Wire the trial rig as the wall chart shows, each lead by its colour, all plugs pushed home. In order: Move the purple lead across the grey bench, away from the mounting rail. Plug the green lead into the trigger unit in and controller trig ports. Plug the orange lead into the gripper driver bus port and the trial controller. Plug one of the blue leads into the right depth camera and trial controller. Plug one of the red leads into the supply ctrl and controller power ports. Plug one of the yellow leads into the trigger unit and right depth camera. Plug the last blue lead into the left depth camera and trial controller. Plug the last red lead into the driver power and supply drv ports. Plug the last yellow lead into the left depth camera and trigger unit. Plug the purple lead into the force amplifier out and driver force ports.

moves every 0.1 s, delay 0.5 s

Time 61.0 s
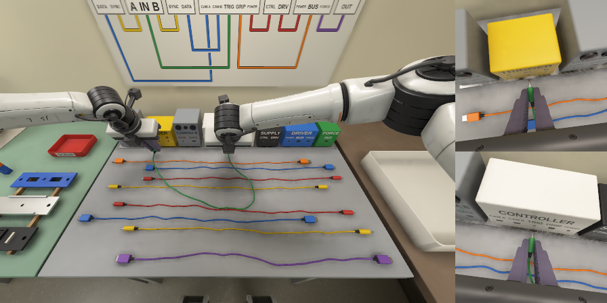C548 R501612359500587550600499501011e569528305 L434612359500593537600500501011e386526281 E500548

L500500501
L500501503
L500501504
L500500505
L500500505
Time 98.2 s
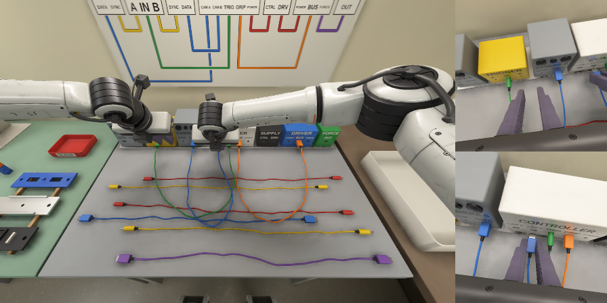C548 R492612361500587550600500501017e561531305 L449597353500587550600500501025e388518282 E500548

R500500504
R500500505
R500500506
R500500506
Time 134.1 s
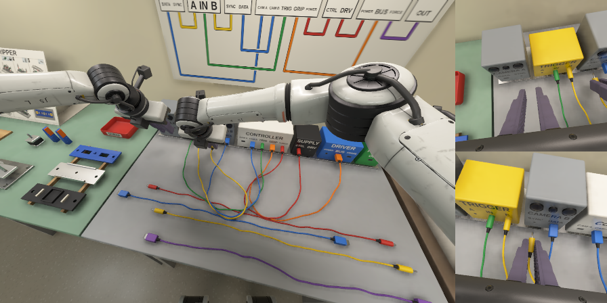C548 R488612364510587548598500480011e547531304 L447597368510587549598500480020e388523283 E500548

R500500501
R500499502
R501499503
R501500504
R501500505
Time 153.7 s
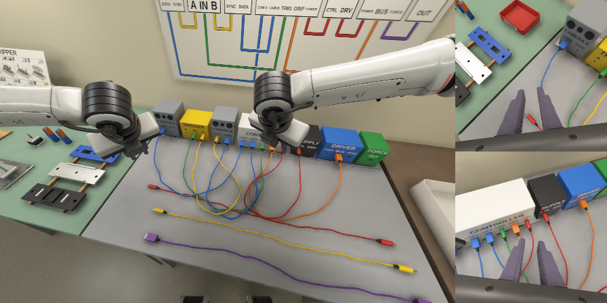C548 R544593341535587536572500431025e590512297 L433593333467587538575500567025e387518281 E500548

hold
hold
L500500500
hold
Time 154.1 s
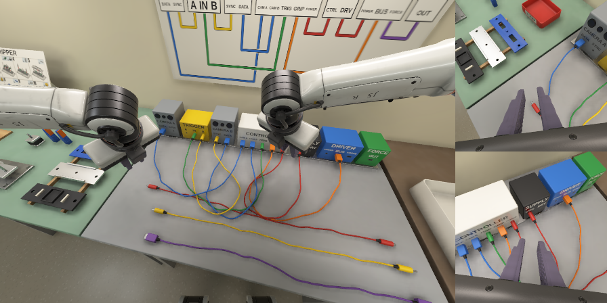C548 R548592338538587533566500425025e592512296 L433592326462587533565500576025e389518283 E500548

B500500499
B499500491
B498500477
R501500499 B496500461
R502501499 L502499500 B494500448
R502500500500501500500e500496499 B493500438
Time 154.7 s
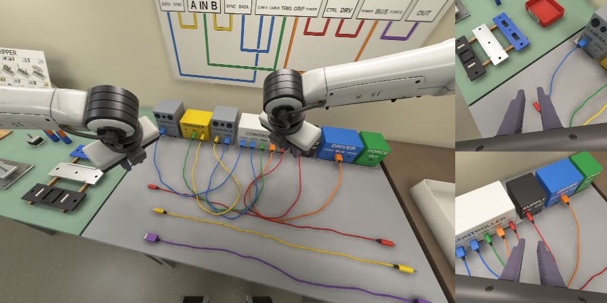C548 R549592338538587532565500424025e592511296 L433592326462587532564500577025e389518283 E500548

L501500500 B493501433
B493501432
B494500435
B495500443
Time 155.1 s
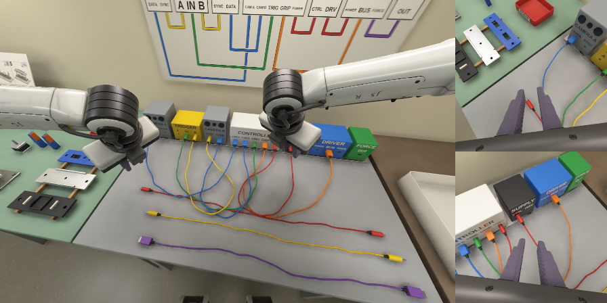C548 R549592338538587532565500424025e594511293 L433592326462587532564500577025e391518285 E500548

B496500455
L499500500 B497500469
R498500500 L499500500500500500500 B498500485
L498500500
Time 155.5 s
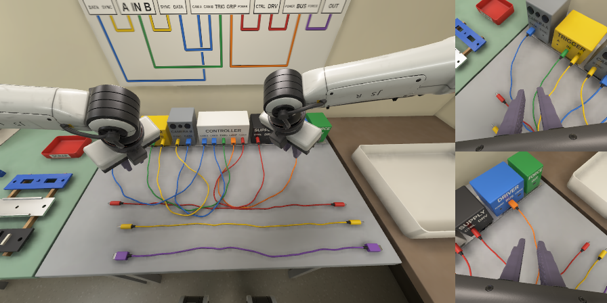C548 R549592338538587532565500424025e592511296 L434592326462587532564500577025e389518283 E500548

hold
hold
R500500500 L501500500
hold
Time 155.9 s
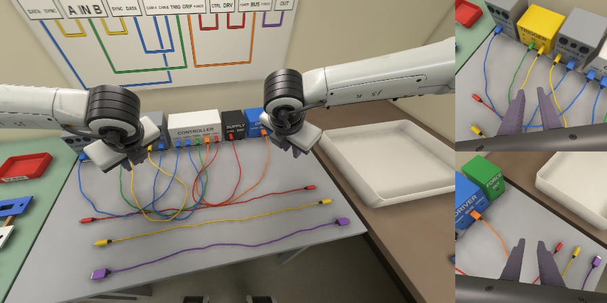C548 R549592338538587532565500424025e592511296 L434592326461587532564500577025e389518283 E500548

hold
R502502498500502500500 L495501496500497500500
R504505497500504500500 L490502491500493500500
R507508495500506500500 L485503486500489500500
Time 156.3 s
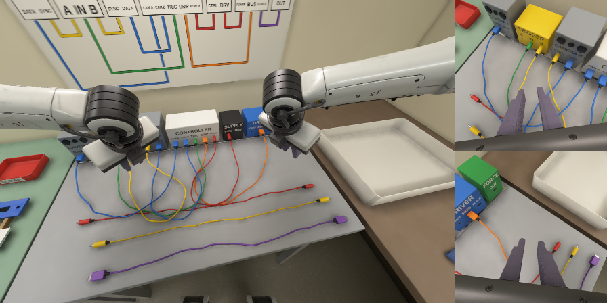C548 R549592338538587532565500424025e592511296 L433592326461587532564500577025e389518283 E500548

R510510493500508500500 L480504482500486500500
R513513490500511500500 L477505479500484500500
R514515489500513500500 L475506478500483500500
R514516489500513500500 L476507478500483500500
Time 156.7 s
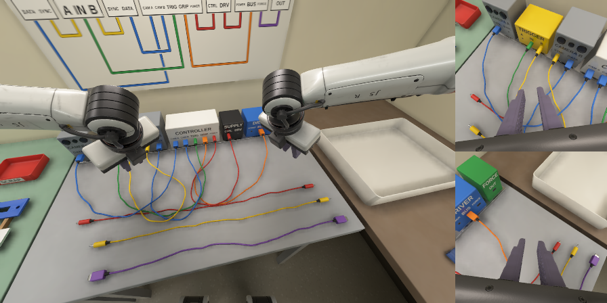C548 R549592337539587531563500422025e592511296 L432592324460587531561500579025e388519282 E500548

R515516489500513500500 L476509478499483500500
R515517488500513500500 L477511478499483500500
R514516488500513500500 L477513479500483501500
R513514490500512500500 L478515480500483501500
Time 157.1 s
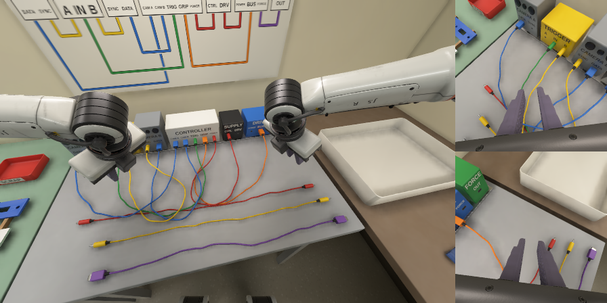C548 R553597334542587526553500415025e593513296 L424594317456587523546499589025e385520279 E500548

R512512492500510500500 L479517481500484500500
R509509493500507500500 L481518482500484500500
R505506495500505500500 L483519484500484500500
R503504498500503500500 L487516488500488500500
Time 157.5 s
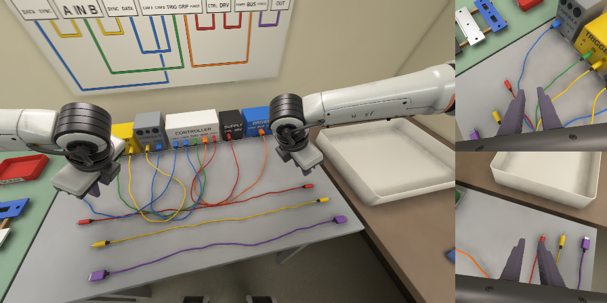C548 R561605329547587516533500406025e595519296 L413599306451587509518500598025e377525271 E500548

R502502499 L491511492500492500500
R501501499500501500500 L496505496
Le501497501
hold
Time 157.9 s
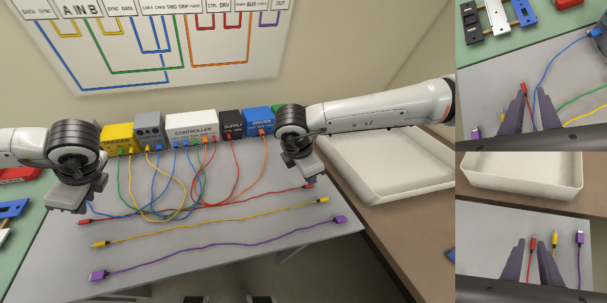C548 R565609325549587510520500402025e597521296 L404606298450587497493500600025e373529265 E500548

hold
R502506500 L498506500
R504513501 L496513500
R504517501500500499500 L495517499499500500500
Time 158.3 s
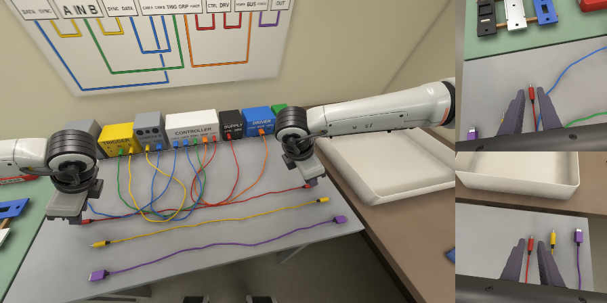C548 R566610325549587508517500401025e598522296 L401611295451587492482500598025e373530264 E500548

R503518500 L496518500
R502516500 L498515500
R501511500 L500511500
R500506500 L501506500
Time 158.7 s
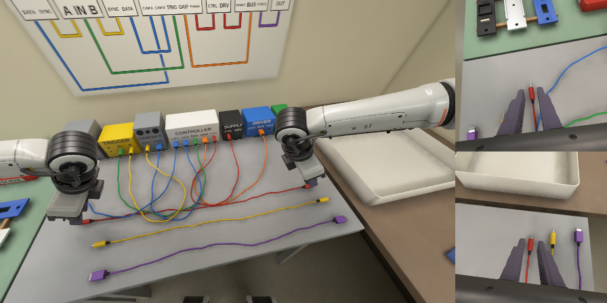C548 R566612325549587508517500401025e598523296 L400612295451587492483500598025e373531264 E500548

hold
hold
R500499500500499500475 L500500500500500500475
hold
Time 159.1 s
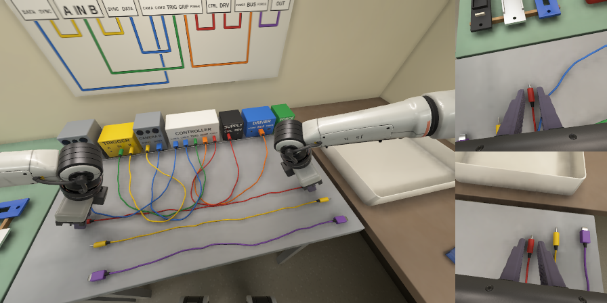C548 R568620325550586508517500401025e597527297 L399619295451586491483500598025e373533265 E500548

R500500500
hold
hold
hold
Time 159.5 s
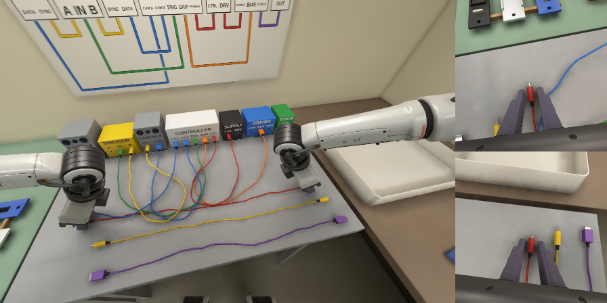C548 R568621325550586509517500402025e597527297 L399620295451586491483500598025e373533265 E500548

hold
hold
R499489498500499500500 L501491498500501500500
R498476495500497500500 L502480495500503500500
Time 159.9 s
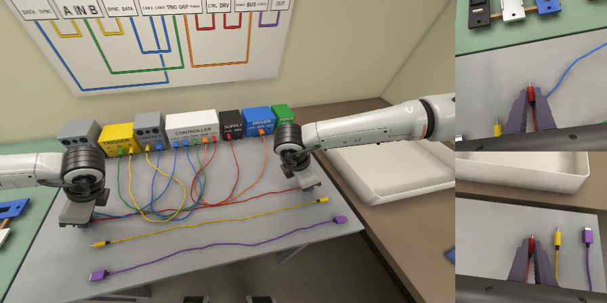C548 R568620325550586509518500402011e597527297 L399620295451586491483500598012e373533265 E500548

R498463491500495500500 L504469492500505500500
R498456487500493500500e510472489 L507462491500506500500
R498455480500493500500 L510458489500506500500
R497458474500493500500 L513457489499506500500
R492466480499490499500 L519461494499508501500e507481510
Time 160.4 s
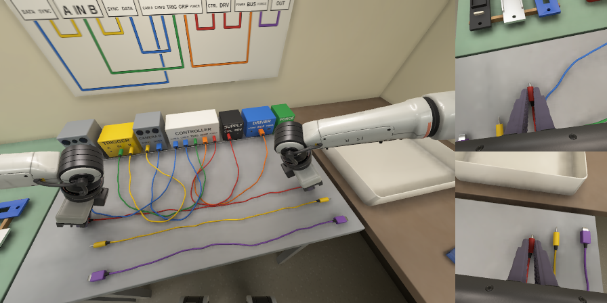C548 R567617324550586510519500402011e597526296 L399618294451587492484500599011e373533264 E500548

R486475493499488499500 L524467502499509501500e514471520
R483489508499485499500 L525481518499512500500e519468524
R483499519500482500500 L523495532500515500500e522477526
R484503525500482500500 L522502539500516500500e520488525
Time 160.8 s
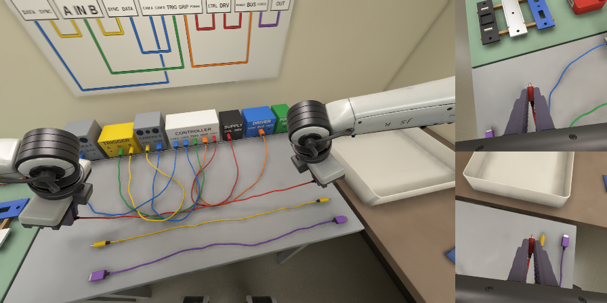C548 R566596316547587517531501405011e604513290 L404598290451587498495500600011e370527259 E500548

R484504526500482500500 L522503540500516499500
R484504525500481501500 L523504539501517499500
R485503524501481501500 L524504538501517500500
R485503524501481500500 L527504536501517500500
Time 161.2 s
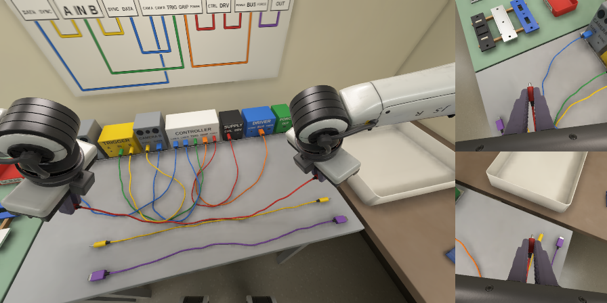C548 R560590316544586525549500413011e602509290 L413589295450587505510500599011e376517266 E500548

R484504524500481500500 L530503534501517499500
R484504525500482501500 L532503531501517499500
R485503525501482501500 L534503529501517499500e522496516
R485503524501481500500 L537504526500517499500e523497516
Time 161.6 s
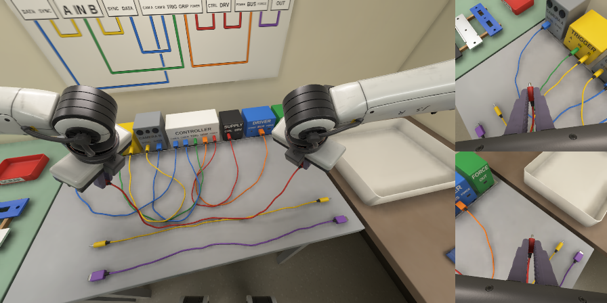C548 R552591328534586537574500433011e600510291 L424591314453586518537501593011e387514279 E500548

R485504524500481500500 L538503524500517500500
R484504524500481501500 L539504521501517500500e521507515
R485503524501482501500e501502500 L540503520501517499500e520508513
R485503524501482500500 L540503519500517499500
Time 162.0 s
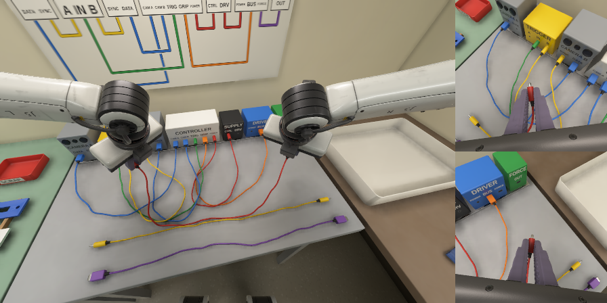C548 R545593339522586545590500456011e600512292 L438592328460587530559500580011e396513287 E500548

R484503525500481500500 L541503520501517499500
R484505525500481501500 L540503520501516499500
R485507524501482501500 L540503520501516500500
R487514524501486500500 L539503518500516500500
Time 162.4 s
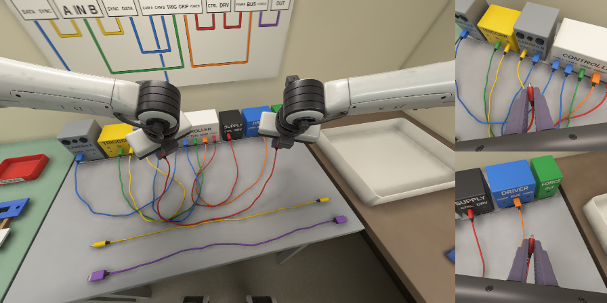C548 R538595350508586550599500483011e600513292 L455594338468587539578500563011e406515294 E500548

R488522524500490500500 L536502517500515499500
R491529522500495500500 L528502514501512499500
R494531520 L519502510501509499500
R496522519 L512501506500505500500
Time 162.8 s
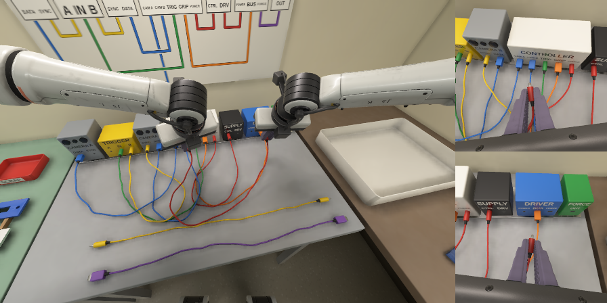C548 R532597360496586550600500508011e600516293 L470595346478586545590500544011e414516298 E500548

R497511517 L507500503500503500500
R498504510
R499501503
hold
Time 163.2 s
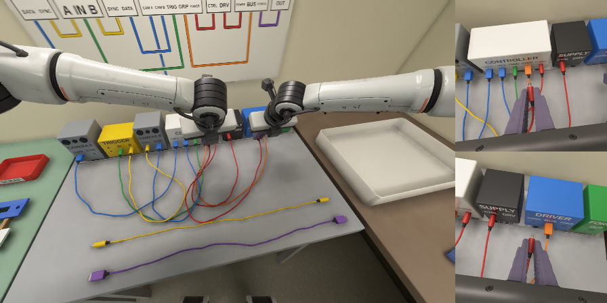C548 R528607370489586549598500521011e595522297 L485596353488586549597500525011e423518301 E500548

L500500500
hold
R500500502
R500500503
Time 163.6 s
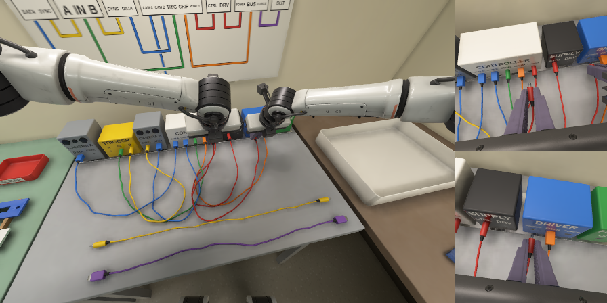C548 R527612376489586549598500520011e590527300 L487596354490586549598500521011e424519302 E500548

R499500504
R499500505
R499500505
R499500505
R499500505
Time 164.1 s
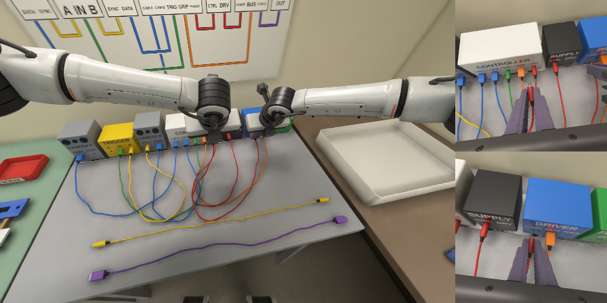C548 R526612376489586550598500520011e590527300 L487596354490586549598500521011e424519302 E500548

R499500505
R499500506
R499500507
R499500508
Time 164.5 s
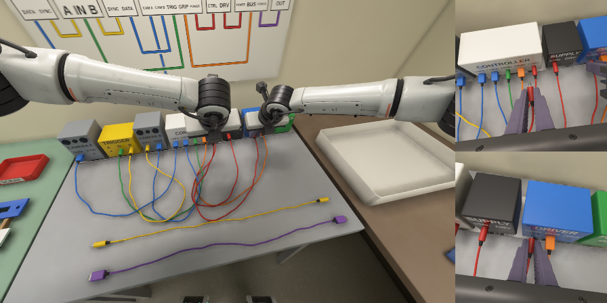C548 R526612378489586550598500520011e588528301 L487596354490586549598500521011e424519302 E500548

R498500509
R498501510
R498500510
R498500511
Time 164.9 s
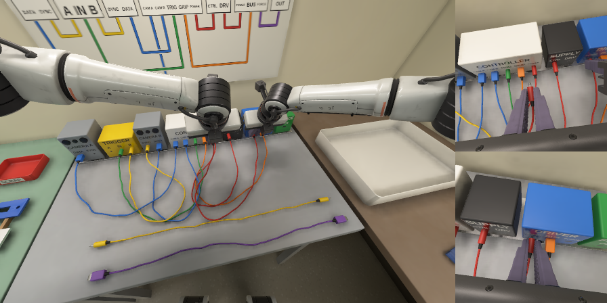C548 R525612380490587549598500520011e586528301 L487596354490586549598500521011e424519302 E500548

R500501501500500500500
R500500501502500501500
hold
hold
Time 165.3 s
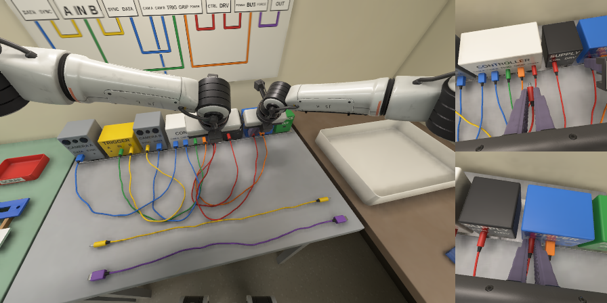C548 R525612381490587548598500520011e585529302 L487596354490586550598500521011e424519302 E500548

R499500502
hold
R499500502501499500500
R499499501502499500500
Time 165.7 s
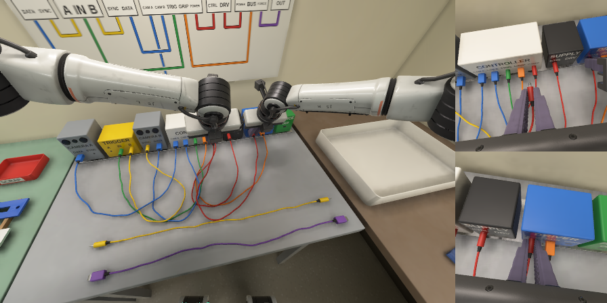C548 R525612381490587548598500520011e586529301 L487596354490586549598500521011e424519302 E500548

hold
hold
R500499501500500500515
R499499501501500500509
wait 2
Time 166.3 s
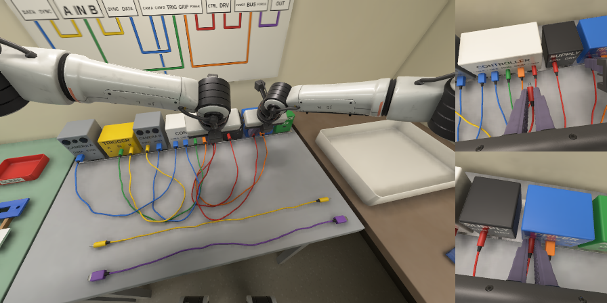C548 R525612381489586549598500521011e586529301 L487596354490586549598500521011e424519302 E500548

hold
hold
R501500499
R501492498
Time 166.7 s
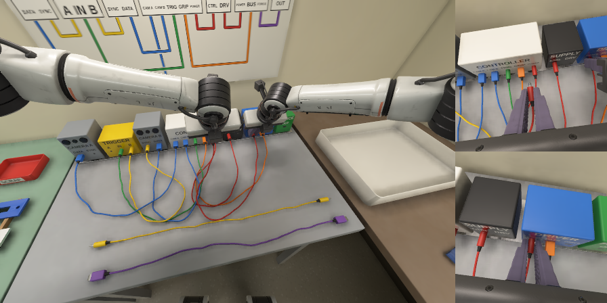C548 R525612381489586550598500521026e586529301 L487596354490586549598500521011e424519302 E500548

R502481496 L501500500
R509473492499498500500 L508500502
R517469489499496500500 L517500504
R530477490500492501500 L529500507
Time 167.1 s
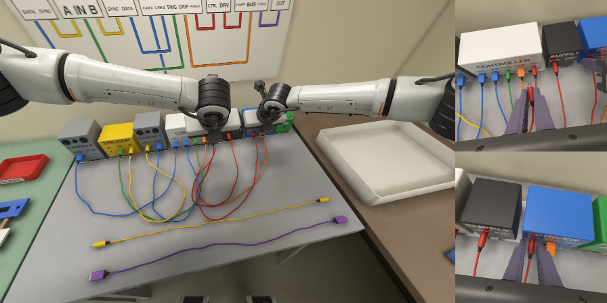C548 R525612381489586550598500521020e586529301 L487596354490586549598500521011e424519302 E500548

R540489491500487500500 L538501510
R541496492499486500500 L543503512
R535497493499488500500 L543505513
R524498495500492500500 L533514515
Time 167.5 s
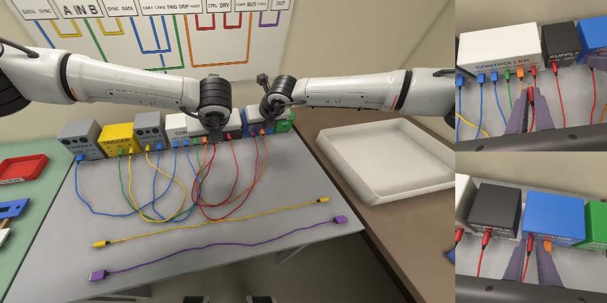C548 R527604379489586550598500522020e590524300 L489597354490586549598499521011e426519302 E500548

R515499497500495500500 L520526516
R507500499 L508531518
L499528519
L496519519
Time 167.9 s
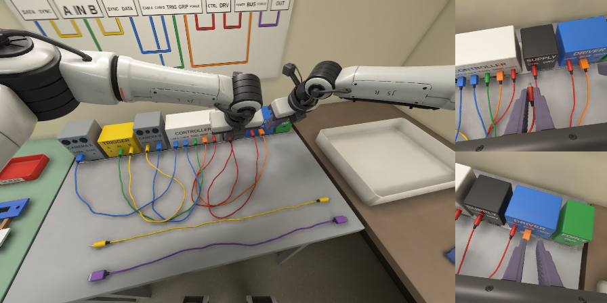C548 R544597374480586547592500540020e609523288 L506597359489587549598500522011e446523304 E500548

L496509517
L497503511
hold
hold
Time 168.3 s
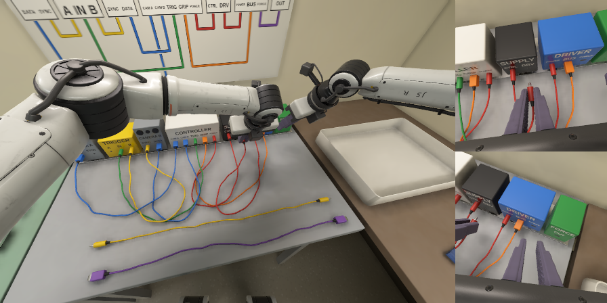C548 R550597373476586545589500546020e612524286 L514608367489587549598500521011e455532303 E500548

hold
hold
L499499502
L498499504
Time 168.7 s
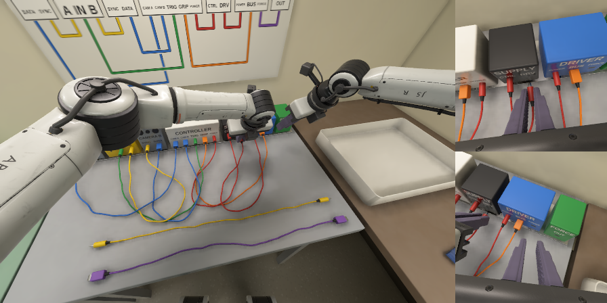C548 R550597373477586545589500546020e612524286 L512612372490586549598500521011e456534303 E500548

L499500504
L499501504
L499500505
L499500505
L499500505
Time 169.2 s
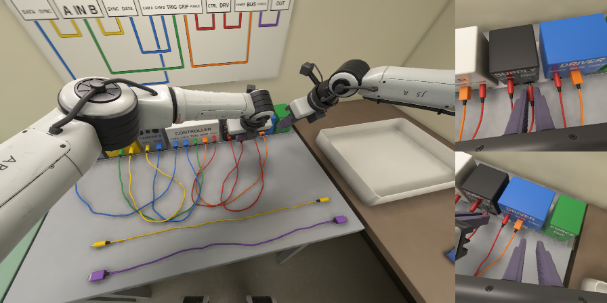C548 R550597373477586545589500546020e612524286 L512612373490586549598500521011e456534303 E500548

L499500505
L498500506
R500501500 L498500507
L498500508
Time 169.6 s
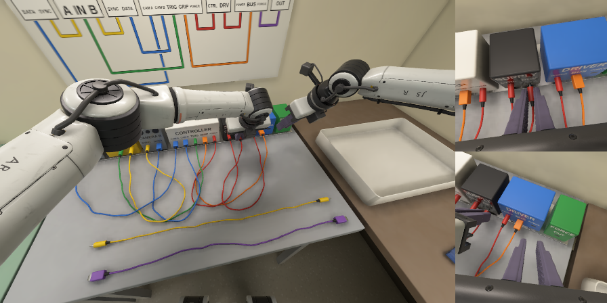C548 R550597373477586545589500546020e612524286 L512612375490586549598500521011e457535303 E500548

L498500509
L497500511
L497500512
L497500511
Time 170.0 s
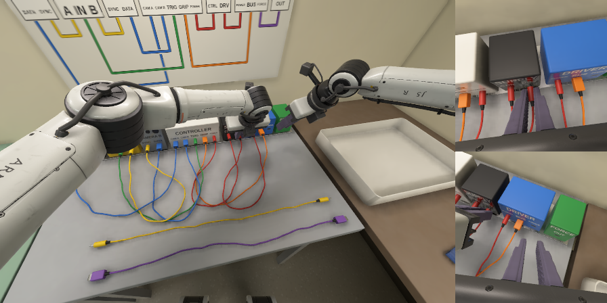C548 R550597374477586545589500546020e612524286 L511612377490587548598500521011e458536303 E500548

L497500513
L500501501500500500500
L500500501502500500500
hold
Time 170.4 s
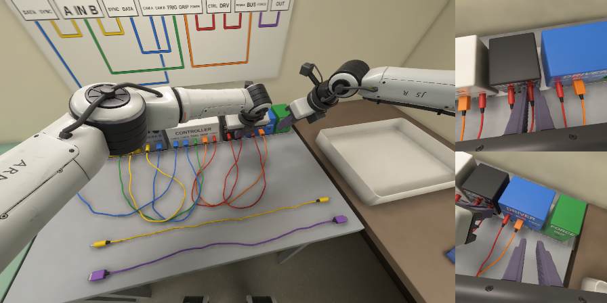C548 R550597373477586545589500546020e612524286 L511612378490587548598500521011e459536303 E500548

hold
hold
hold
L500499501502500500500
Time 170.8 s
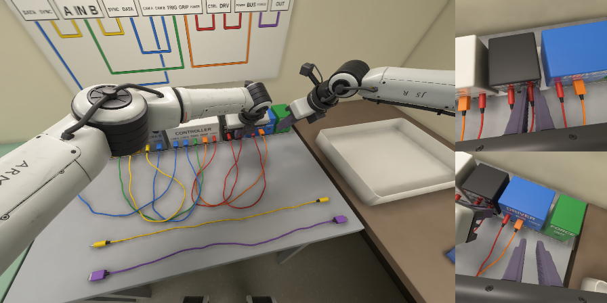C548 R550597373477586545589500545020e612524286 L511612378490588547598500521011e460536302 E500548

hold
hold
R501500497500502500505 L500499501500500500515
R502500493500506500500 L500497500500500500509
R504500488500510500500 L500489498
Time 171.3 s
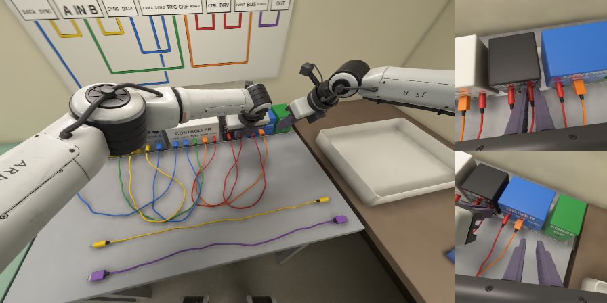C548 R550597373477586545589500545020e612524286 L511612378490587548598500521011e459536303 E500548

R506500484500513500500 L500478494
R508499480500515500500 L494471485501498501500
R508501479499517500500 L486471478500495501505
R508500479499518500500 L475481471500489500500
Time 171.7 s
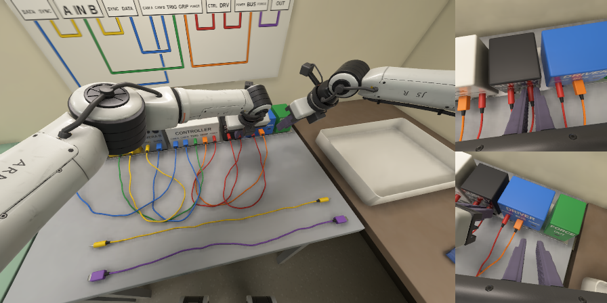C548 R550597372478586546590500543020e613523285 L511612378490587548598500521011e459536303 E500548

R508499479500518500500 L466493465499485500500
R508500478500518500500 L462499462499483500500
R508501478500518500500 L461500462499482500500
R508500479500518500500 L461500462499482501500
